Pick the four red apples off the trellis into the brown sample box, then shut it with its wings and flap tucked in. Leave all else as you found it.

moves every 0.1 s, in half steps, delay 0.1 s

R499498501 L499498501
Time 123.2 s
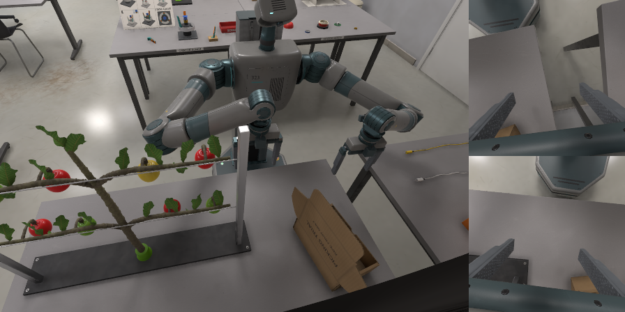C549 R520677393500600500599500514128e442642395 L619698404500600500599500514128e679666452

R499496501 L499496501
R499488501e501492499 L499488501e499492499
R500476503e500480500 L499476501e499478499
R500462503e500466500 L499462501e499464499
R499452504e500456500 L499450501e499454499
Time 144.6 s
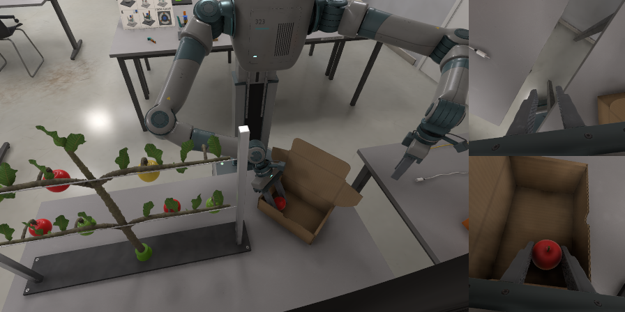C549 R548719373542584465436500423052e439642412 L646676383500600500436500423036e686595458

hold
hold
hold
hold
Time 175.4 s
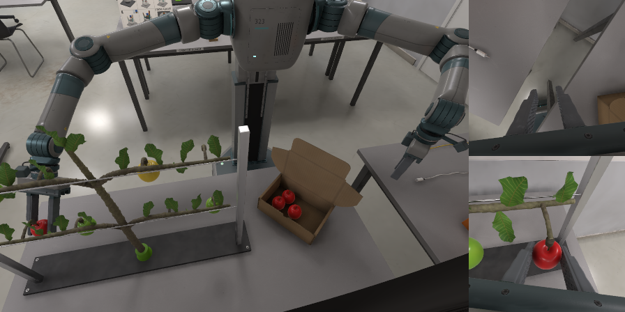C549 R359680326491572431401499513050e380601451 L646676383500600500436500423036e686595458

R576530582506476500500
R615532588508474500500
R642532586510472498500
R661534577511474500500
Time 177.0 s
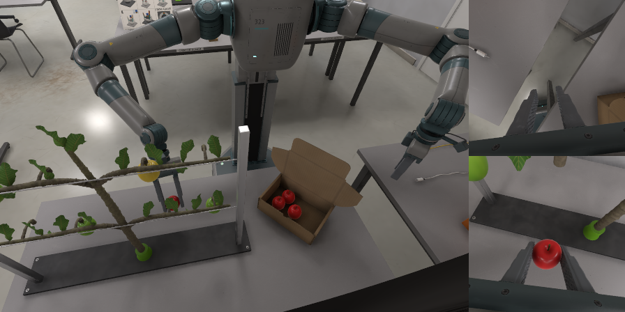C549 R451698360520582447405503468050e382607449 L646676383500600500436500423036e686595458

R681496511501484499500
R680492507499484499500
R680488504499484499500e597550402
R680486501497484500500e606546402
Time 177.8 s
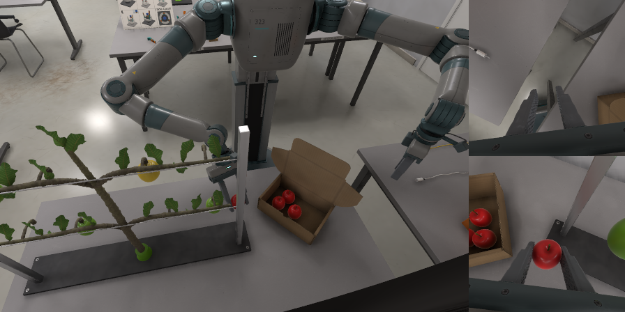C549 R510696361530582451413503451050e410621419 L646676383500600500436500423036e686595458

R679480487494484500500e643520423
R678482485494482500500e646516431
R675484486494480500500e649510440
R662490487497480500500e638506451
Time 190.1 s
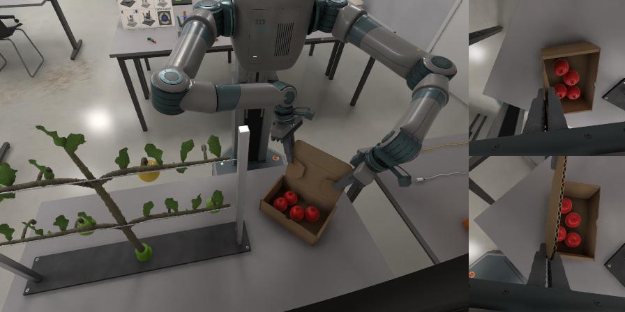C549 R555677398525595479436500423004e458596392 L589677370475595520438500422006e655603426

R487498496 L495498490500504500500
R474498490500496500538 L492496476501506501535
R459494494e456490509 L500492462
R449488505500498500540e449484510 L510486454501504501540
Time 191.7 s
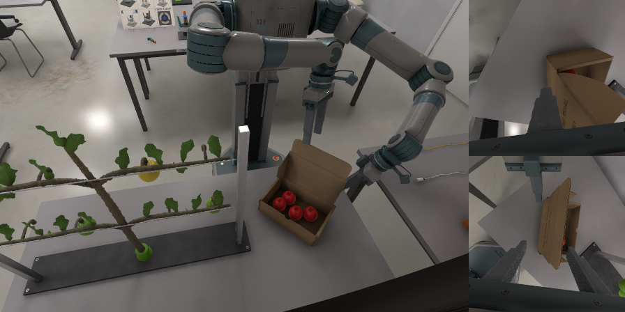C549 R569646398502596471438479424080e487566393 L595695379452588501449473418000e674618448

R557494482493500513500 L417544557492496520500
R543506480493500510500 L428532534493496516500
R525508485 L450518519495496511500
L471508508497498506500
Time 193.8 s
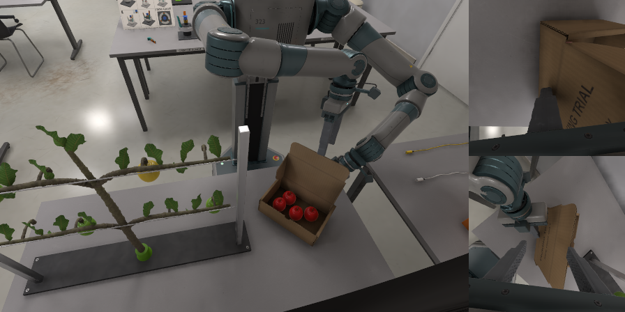C549 R577650388499597475440479423080e495570393 L575707386440580492460461417000e671630451

R476508473514500488500 L496498499
R479512475514500488500
R481514479514500488500
R482518481515500487500
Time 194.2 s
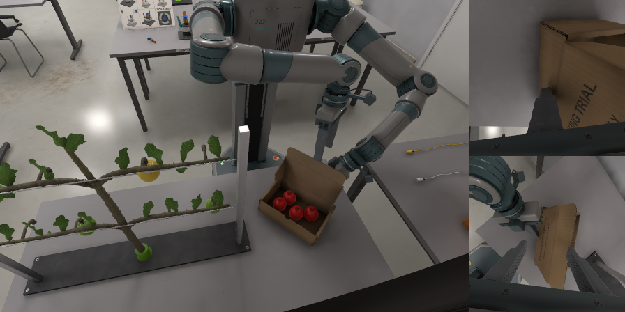C549 R573650383505598482439488422080e486573391 L575706386440580492460461417000e671630451

R481522479518498487500
R479532478518498487500
R476544473518500487500
R476560473514500488500
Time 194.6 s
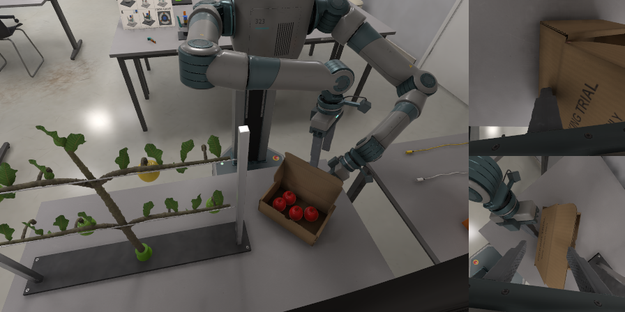C549 R570651379510599488439497421081e479577391 L575706386440580492460461417000e671630451

R475572471511500491500 L497498500
R476578473
R475582474 L497498503
R475584474504500496500e480554501 L499498504
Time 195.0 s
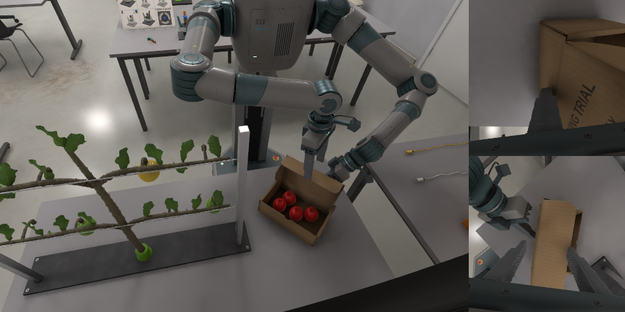C549 R566661374514599494439504421080e473585390 L575706385440580492460461417000e671630451

R472582471505500494500
R471580470510500493500
R471580470517500488500
R475578474521500484500
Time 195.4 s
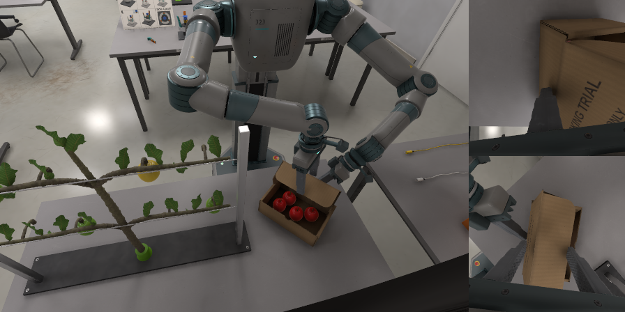C549 R562674369516599497439507421080e469594390 L575706386440580492460461417000e671630451

R479576478523502481500
R482570484522502482500
R487562488518500487500
R490556493508500494500
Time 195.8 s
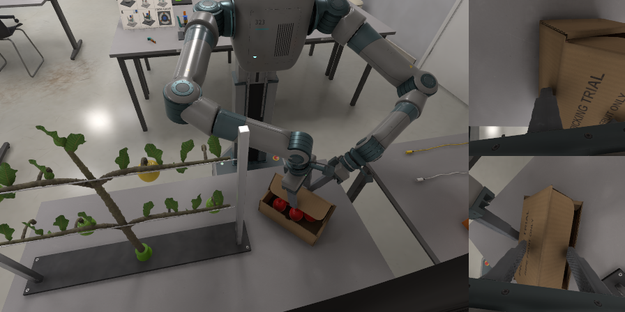C549 R559686365525597508440522423081e465605392 L575706386440580492460461417000e671630451

R493556496494500503500
R493552496483500512500
R490548493474500519500
R490536490474500519500
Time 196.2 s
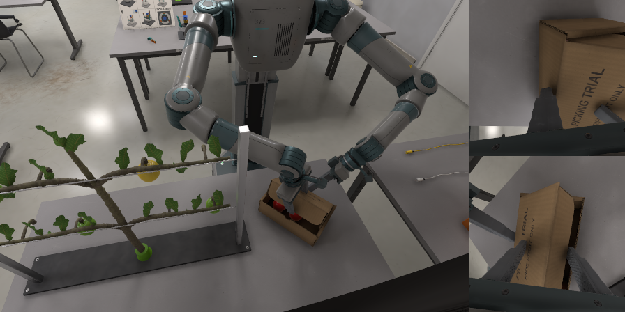C549 R558694364527596511441526424081e465611393 L575706386440580492460461417000e671630451

R487528485477500516500
R485530486482500513516
R488530489485500510500
R493530493488500510500
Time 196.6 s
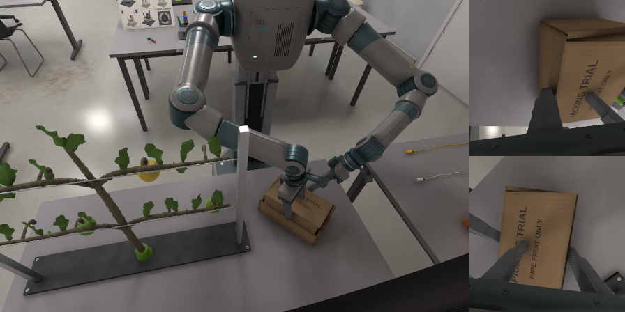C549 R556699361519598500439511421097e467610392 L575706386440580492460461417000e671630451

R496528496490500507500
R496520499493500504500
hold
R497510500
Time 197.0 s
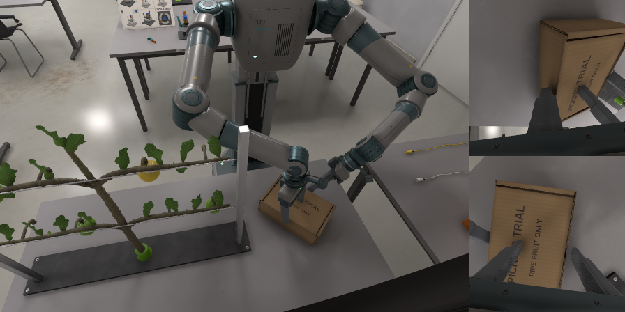C549 R555703361515599495439505421097e469611392 L575706386440580492460461417000e671630451

R497510500497500503500
hold
hold
hold
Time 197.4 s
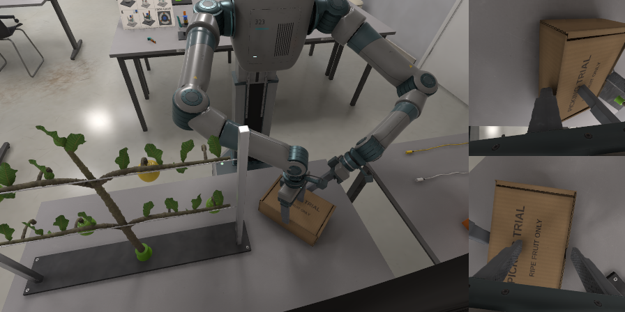C549 R555703361515599495439506421097e469611392 L575706386440580492460461417000e671630451

hold
R494492500493500504500 L513482507499498499500
R492472500492500506500 L527464515
R490440502 L545444523e539460528
R492412506494500503513 L552432529500500500540
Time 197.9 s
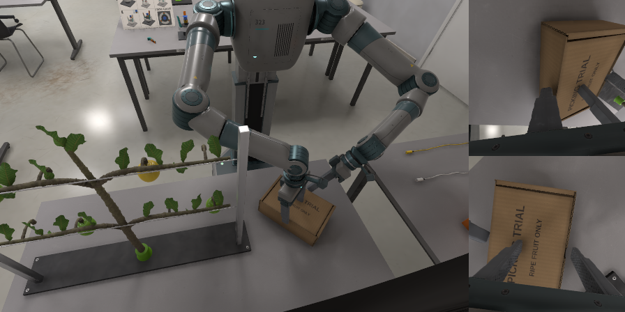C549 R555702360514599494439504421097e469610392 L577705386441580491460461417000e673629453

R490398507 L558426532500500500540
R489400509 L556428531500500500540
R490412507 L550436525500500500520
R492428506e489456498 L540448521
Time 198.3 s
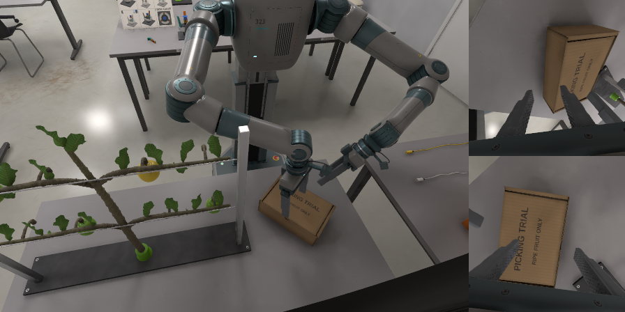C549 R554688361513599491439501421110e466601391 L586694391441580490461461417055e681621459

R493452504e493470499 L525466515
Re501484499
R497490503 L503492506
hold
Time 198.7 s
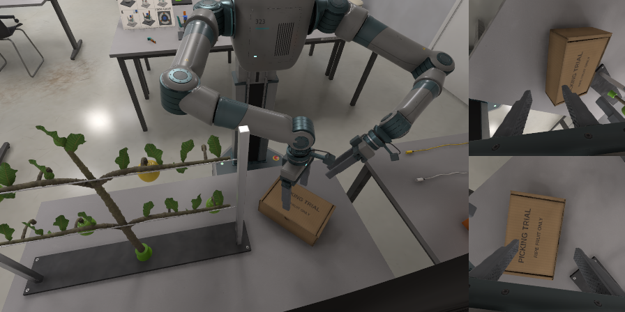C549 R553679362513599491439501421110e464595391 L591687393441580490461461417060e685617464

hold
hold
hold
hold
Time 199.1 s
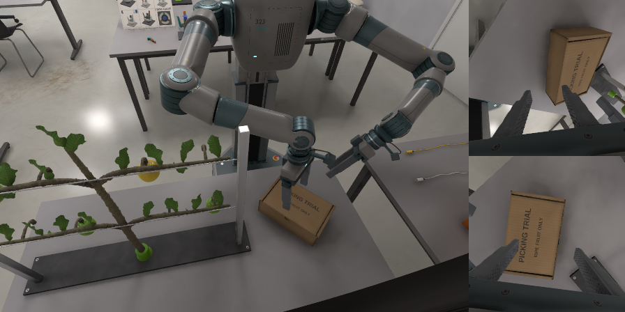C549 R553679362512599492439501421110e464595391 L591687394441580490461461417060e685617464

hold
L497498500
hold
hold
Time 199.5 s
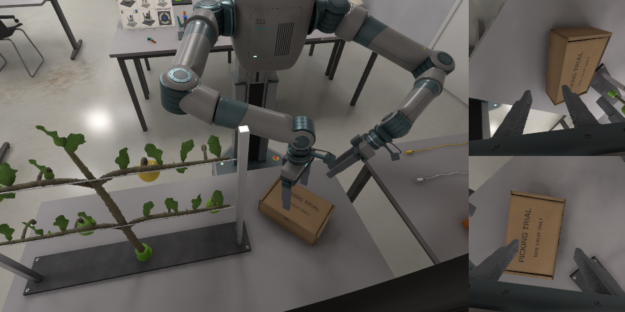C549 R553679362512599492439501421110e464595391 L591687394441580491461461417060e685617464

hold
hold
hold
hold
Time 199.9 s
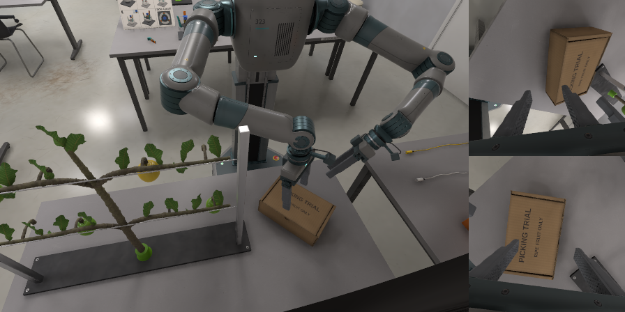C549 R553679362512599492439501421110e464595391 L591687394441580491461461417060e685617464

done
